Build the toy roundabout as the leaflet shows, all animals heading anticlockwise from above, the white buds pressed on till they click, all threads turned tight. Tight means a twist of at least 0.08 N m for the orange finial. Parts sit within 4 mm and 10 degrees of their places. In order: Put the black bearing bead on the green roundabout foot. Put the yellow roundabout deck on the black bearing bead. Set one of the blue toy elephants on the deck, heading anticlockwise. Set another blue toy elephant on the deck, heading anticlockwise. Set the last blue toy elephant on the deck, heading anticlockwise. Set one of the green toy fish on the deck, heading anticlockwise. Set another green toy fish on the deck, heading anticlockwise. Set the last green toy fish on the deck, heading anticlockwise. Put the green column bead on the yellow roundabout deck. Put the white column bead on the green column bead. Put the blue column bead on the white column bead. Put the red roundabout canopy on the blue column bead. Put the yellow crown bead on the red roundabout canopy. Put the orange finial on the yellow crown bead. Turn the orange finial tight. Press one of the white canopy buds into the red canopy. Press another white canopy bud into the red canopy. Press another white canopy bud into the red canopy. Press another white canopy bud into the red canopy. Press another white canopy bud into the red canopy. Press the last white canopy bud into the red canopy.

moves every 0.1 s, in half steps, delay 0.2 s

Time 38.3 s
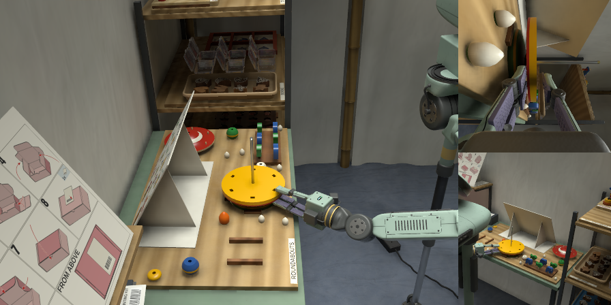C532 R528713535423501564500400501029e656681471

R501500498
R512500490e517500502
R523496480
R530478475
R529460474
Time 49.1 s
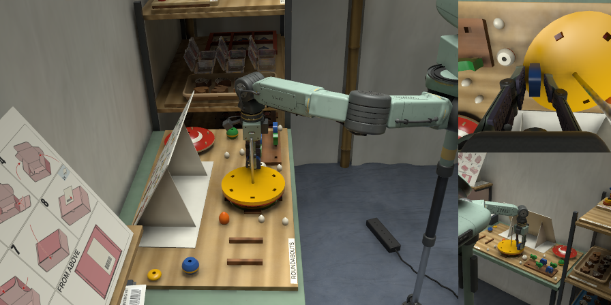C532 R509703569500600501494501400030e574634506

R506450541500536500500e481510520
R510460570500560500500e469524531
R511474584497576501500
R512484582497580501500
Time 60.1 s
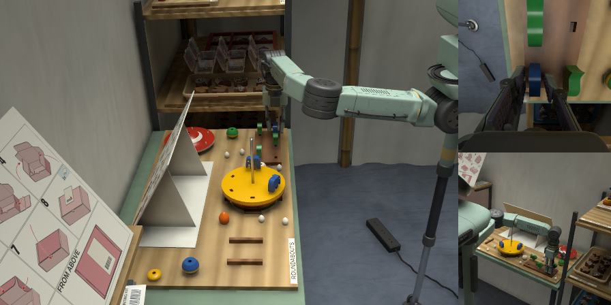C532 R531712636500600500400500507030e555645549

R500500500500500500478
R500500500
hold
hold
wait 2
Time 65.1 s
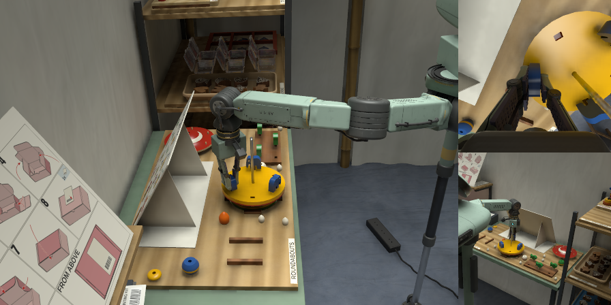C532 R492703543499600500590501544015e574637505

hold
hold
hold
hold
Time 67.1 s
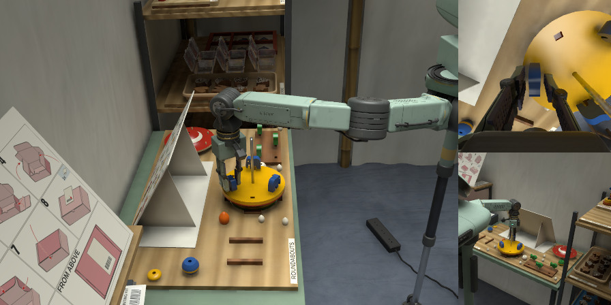C532 R492704543499600500590501544030e574637505

R500474500
R492456503
R475448510500504500500
R461454525500512500500
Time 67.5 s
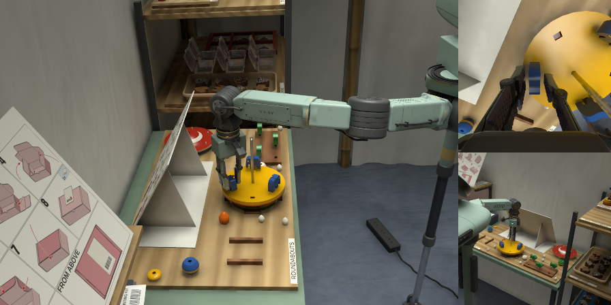C532 R492701543499600500590501544030e574636505

R454470555498520499500
R468488582498524499500
R503504596500526500500
R537512595499526502500
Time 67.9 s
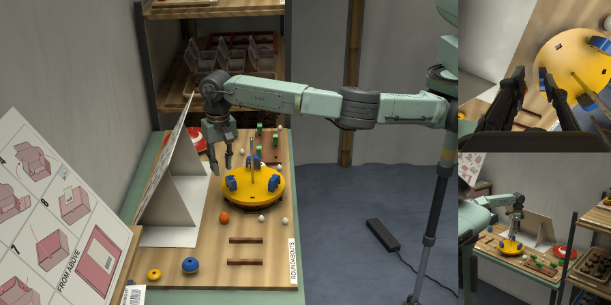C532 R484692549500600500593500537030e568635515

R556516593499524502500
R563520588500520500500
R568522583501518498500
R570522580501518498500
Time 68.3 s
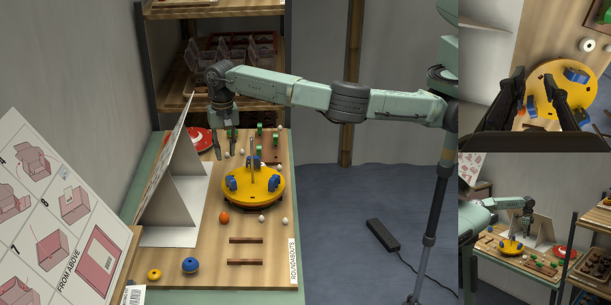C532 R490694570499600499598501518030e566634521

R571522582503520499500
R566522578503520499500
R555518564501516498500
R543514548501512498500
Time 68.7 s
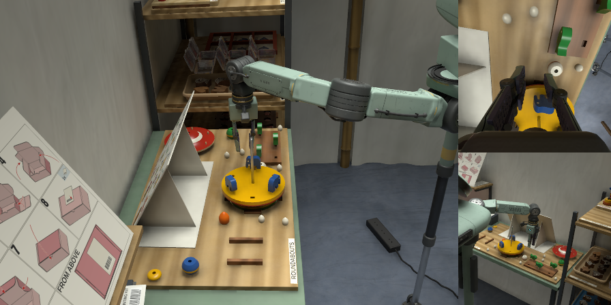C532 R505699588499600499600501504030e566633522

R526508529501508498500
R512504515
R504502504500502500500
hold
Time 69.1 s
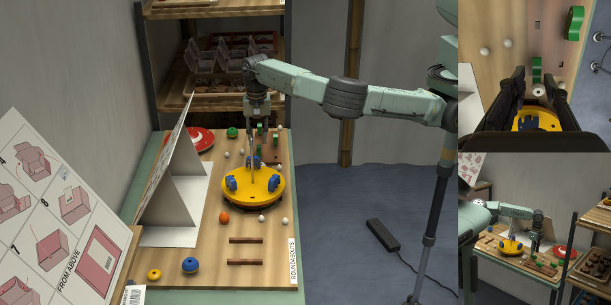C532 R514702599500600500600500494030e565633524

R500500500
hold
R500506500
R500518500501500498500
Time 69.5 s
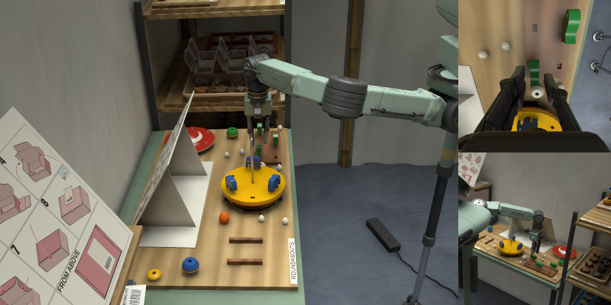C532 R515702600500600500600500493030e565633525

R498530499e494524495
R498536499
R500534500
R500530500
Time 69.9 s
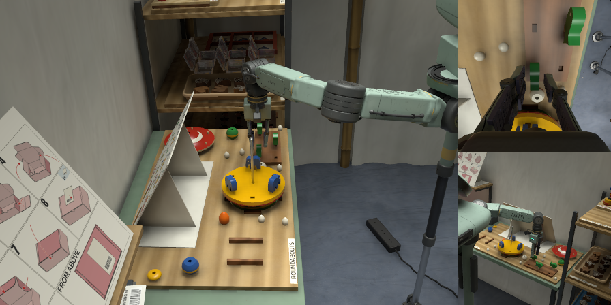C532 R514706600500600500600500493030e564635524

R500524500
hold
hold
hold
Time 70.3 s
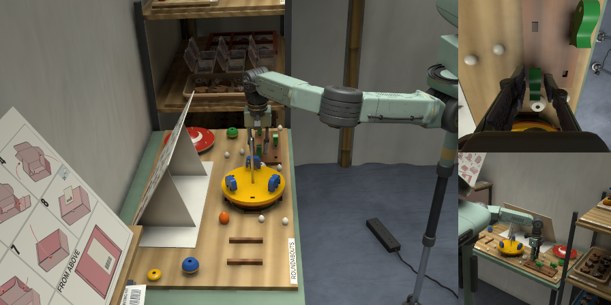C532 R514712600500600500600500493030e563639524

hold
R501500498500500500478
hold
R500500500
hold
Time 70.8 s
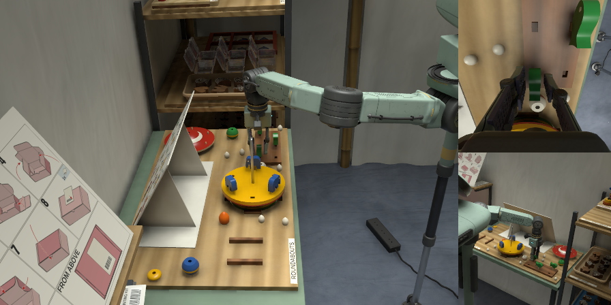C532 R515712600500600500600500493028e563639524

hold
hold
hold
R500488500
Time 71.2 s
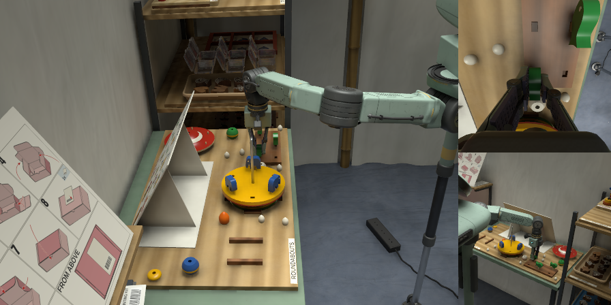C532 R514712600500600500600500493015e563639524

R500472500
R504456496500498500500
R511448487500494500500
R530448466500486500500
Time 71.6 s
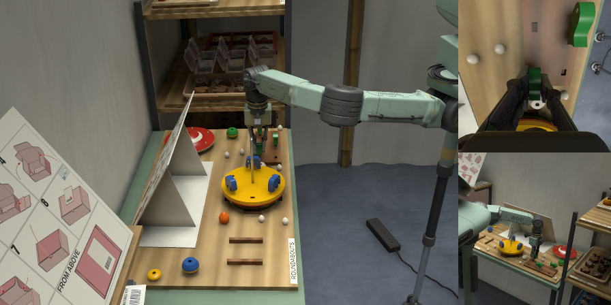C532 R515709600500600500600500493015e563637524

R551454443500476500500
R559462427501470498500
R554470420501468498500e554496420
R535482408499464497500e551516420
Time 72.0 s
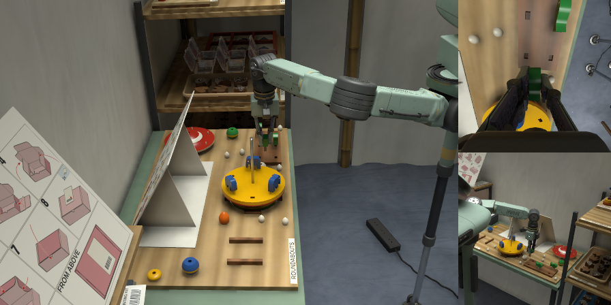C532 R521699592499600500600501504015e570629516

R510496400499462497500
R489508405499466497500
R474516418500472500500
R473516442500480500500
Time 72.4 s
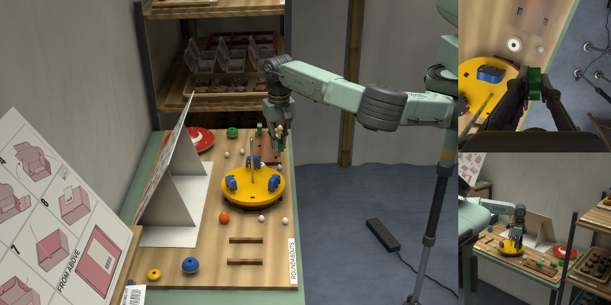C532 R529694573500600501596500530015e582629500

R482512464498488499500
R491506482
hold
hold
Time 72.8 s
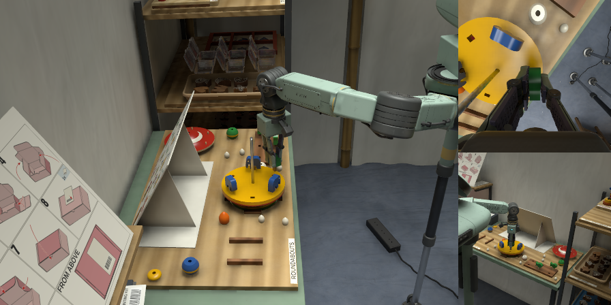C532 R524697560501600501590499544015e587630495

hold
R499508502502500501500
R499516502
R500518500
R500518500
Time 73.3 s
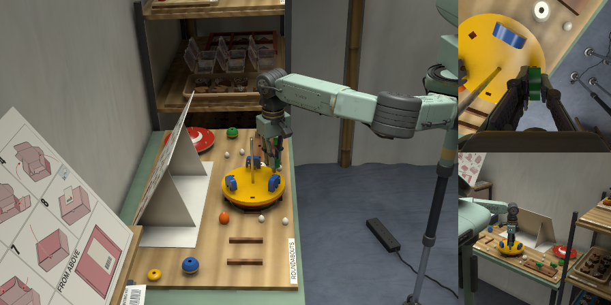C532 R524698559500600500589500545015e587631494

R500516500
R500514500502500501500
R500510500
R500508500
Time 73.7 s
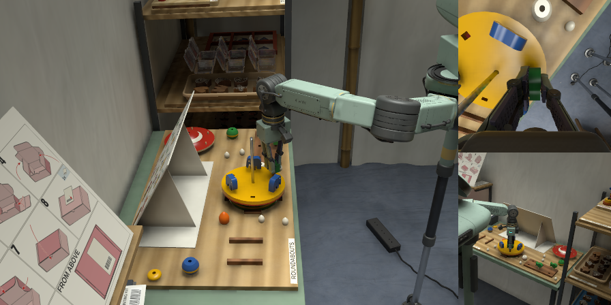C532 R524702559500600501589499545015e586633494

hold
hold
hold
hold
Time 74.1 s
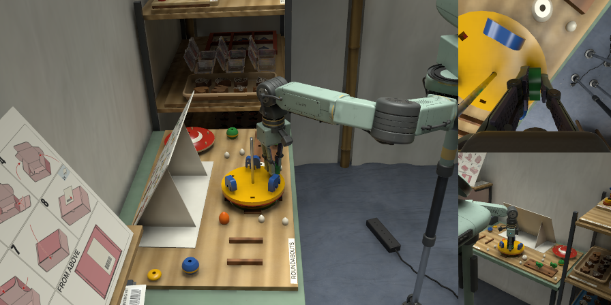C532 R524704559500600502589499545015e586633494

hold
hold
hold
hold
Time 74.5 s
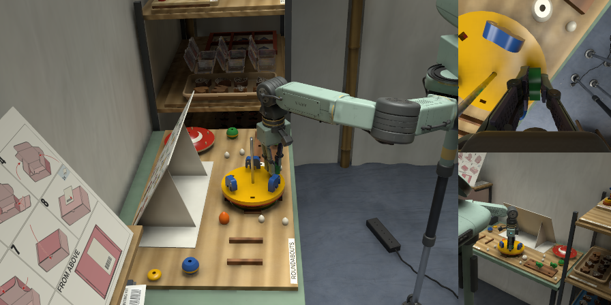C532 R524704559500600502589499545015e586633494

hold
hold
hold
hold
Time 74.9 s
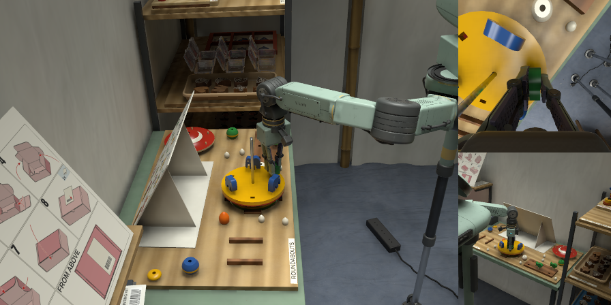C532 R524703559500600502589499545015e587633494

hold
hold
hold
R500500500500500500515
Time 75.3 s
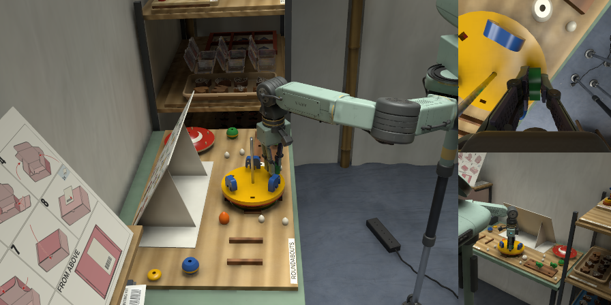C532 R524703559500600502589499545015e587633494

hold
hold
hold
hold
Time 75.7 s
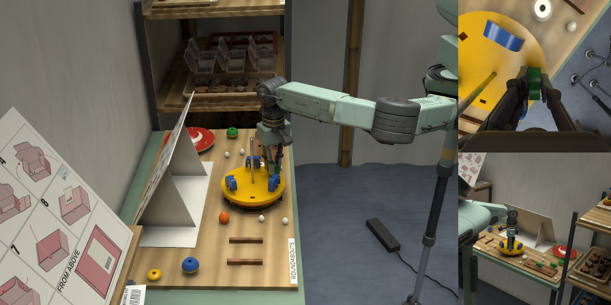C532 R524703559500600502589499545018e587633494

hold
R500496500
R500480500
R499462502
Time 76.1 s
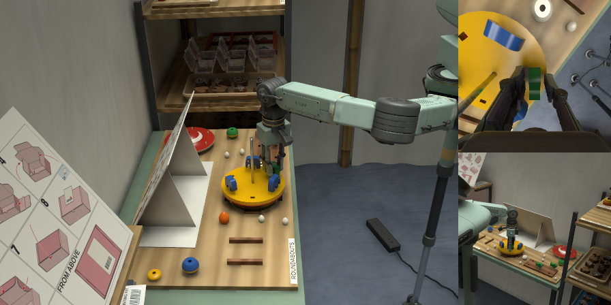C532 R524703559500600502589499545030e587633494

R501450516500504500500
R505446538500510500500
R507456566498516499500e470486537
R509468589498522499500
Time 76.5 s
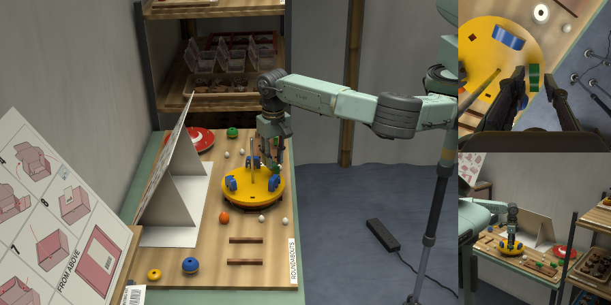C532 R524696561500600502590499544030e587630495

R511480604500528500500
R512492605500530500500
R512508605499528502500
R510524601499526502500
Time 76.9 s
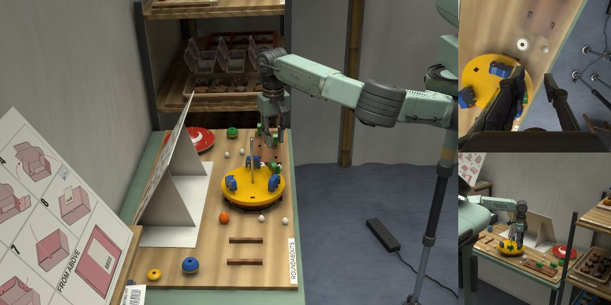C532 R525689579500600501596500529030e579627505

R511536599500526500500
R510542592502522501500
R508542582502520501500e464528558
R508538569500518500500e469530552
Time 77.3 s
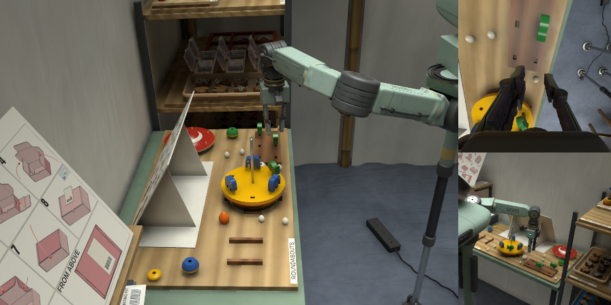C532 R528693601500600500600500508030e568629520

R505528547500514500500
R503516526502508501500
hold
R501502503
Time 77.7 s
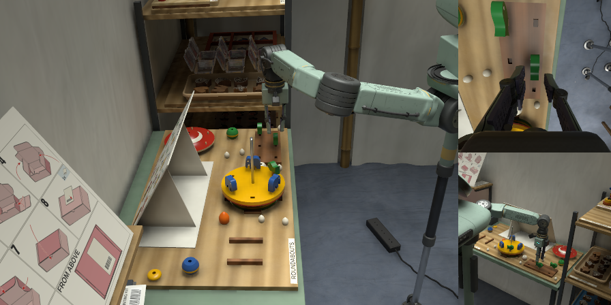C532 R529701616500600499600500495030e561634532

hold
hold
R501514498
R501528498
R500536500497500501500
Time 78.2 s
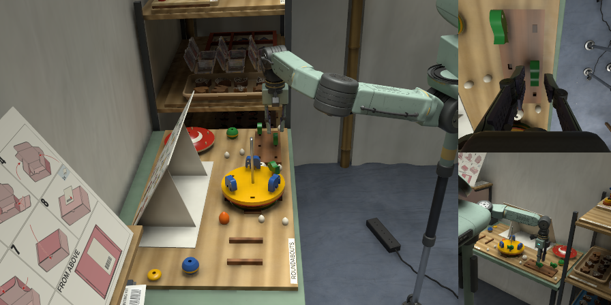C532 R529702618500600500600500493030e561635533

R499534502
R500532500500500500500
R500524500
R498514499
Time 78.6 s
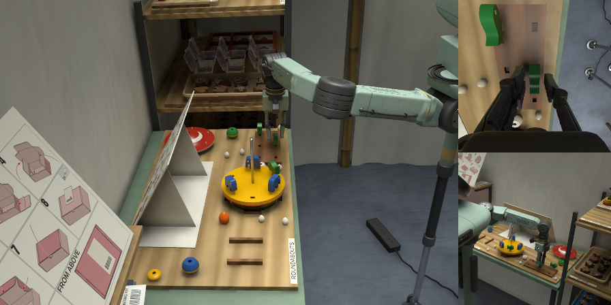C532 R529709618500600499600500493030e560637533

hold
R500500500
hold
R500500500500500500478
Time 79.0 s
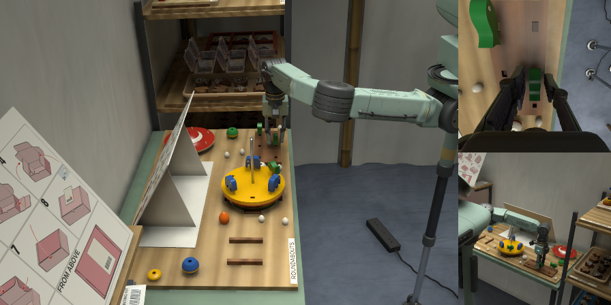C532 R529712617500600500600500493030e559639533

hold
hold
hold
hold
hold
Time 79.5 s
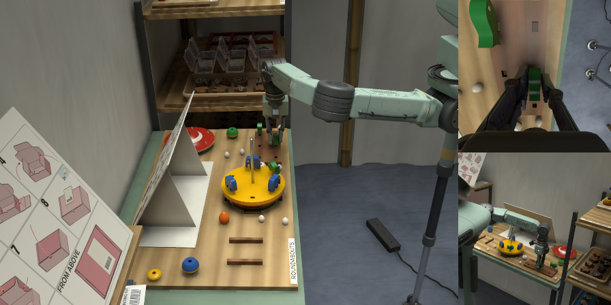C532 R529712617500600500600500493016e559639533

hold
hold
R500496500
R500484500
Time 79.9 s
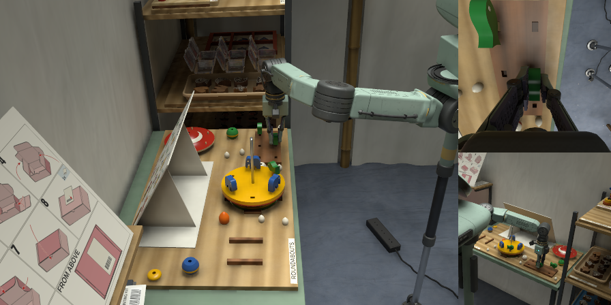C532 R529712617500600500600500493015e559639533

R501468498
R500454487500504500500
R502448470500512500500
R503456437500524500500
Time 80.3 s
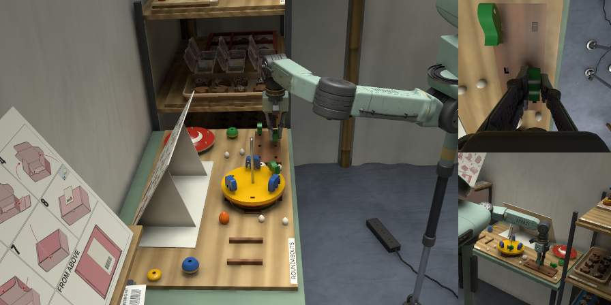C532 R529708617500600500600500493015e560637533

R506470407500536500500
R507476392498540499500
R506478394498540499500e545506415
R506478395498542499500
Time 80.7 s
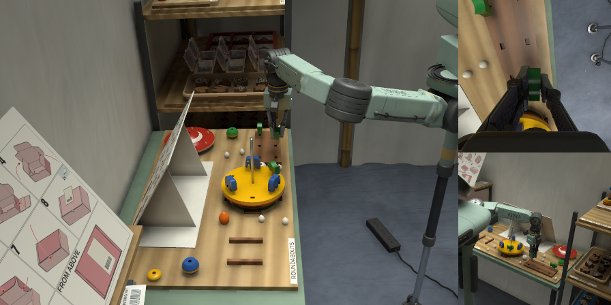C532 R531699601499600500596501472015e566633521

R505480393499542497500
R506478391499540497500
R506478394498540499500
R505478393498540499500
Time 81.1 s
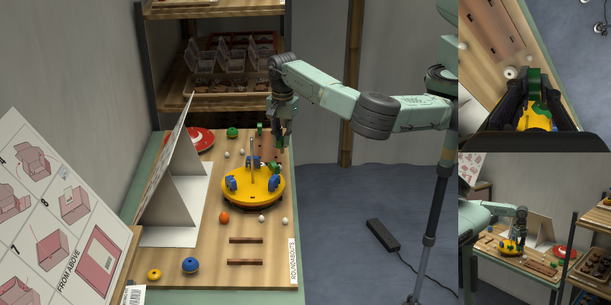C532 R532694578500600500583500444015e578634502

R502478394498538499500
R495480394498538499500e553520453
R487484397498540499500
R470488400500544500500
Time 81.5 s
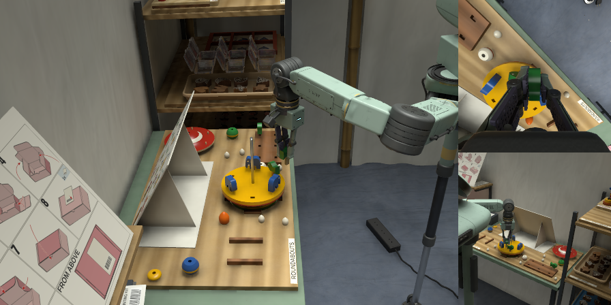C532 R533689554500600500563500422015e592636488

R453492407499550502500
R433506428497554501500
R416524453497554501500
R415542491497548501500
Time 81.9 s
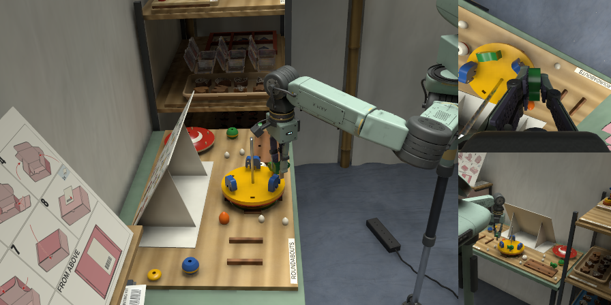C532 R525687533500600501533501405015e599641482

R428548518499540502500
R451540527499528502500
R471526521499516502500
R484512514499508502500
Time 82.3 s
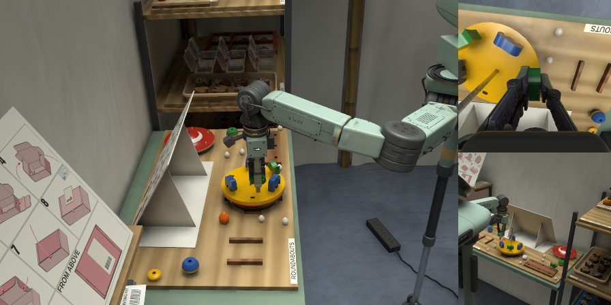C532 R509695531501600500500500400015e589647488

R495504506
hold
hold
R500508500502500501500
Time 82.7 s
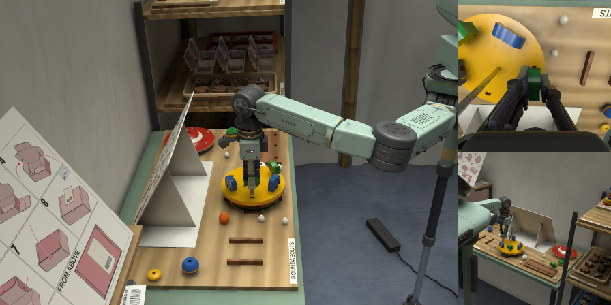C532 R506697533500600500495500400015e585648490

R502518501504500500500
R502520501
R500518500
R500514500
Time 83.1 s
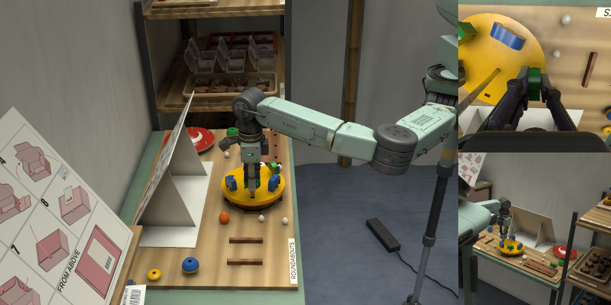C532 R507700533500600501495501400015e586650489

R500514500
R500510500
R500506500
hold
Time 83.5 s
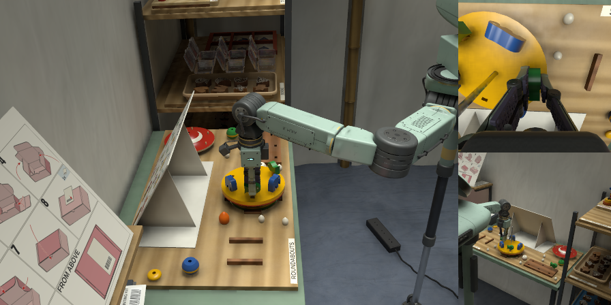C532 R507703533500600502495502400015e586652489

hold
hold
R500500500500500500514
hold
hold
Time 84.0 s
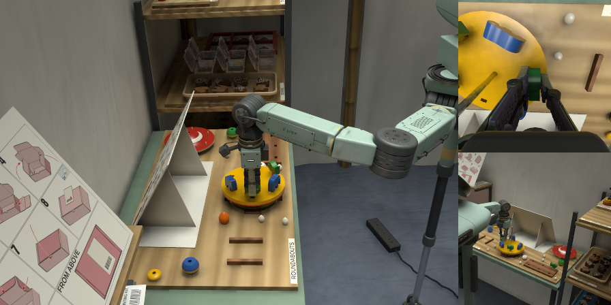C532 R507704533500600502495502400015e586652489

hold
hold
hold
R500490500
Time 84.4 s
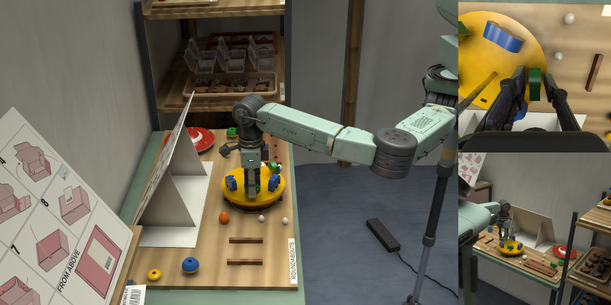C532 R507704533500600502495502400029e586652489

R500472500
R504452496500504500500
R515440488500508500500
R535436479500516500500
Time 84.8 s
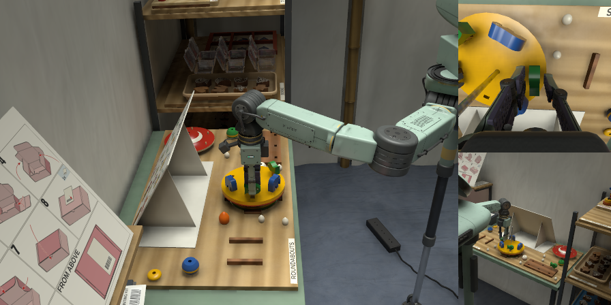C532 R507700533500600502494502400029e586651489

R558436473500530500500e553456471
R574448486500538500500e560452470
R583464522498540499500e551472474
R579484557498542499500
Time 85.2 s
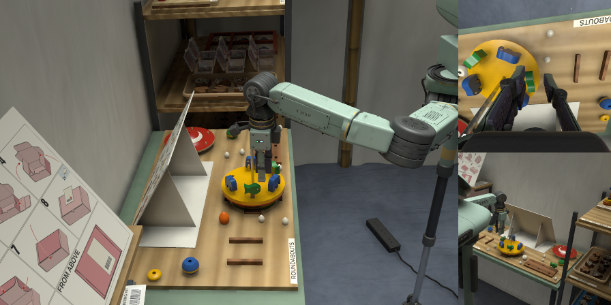C532 R516686529499600502478501402029e592643486

R562500582500544500500
R543508598501542498500
R522514603501538498500
R506518608501536498500
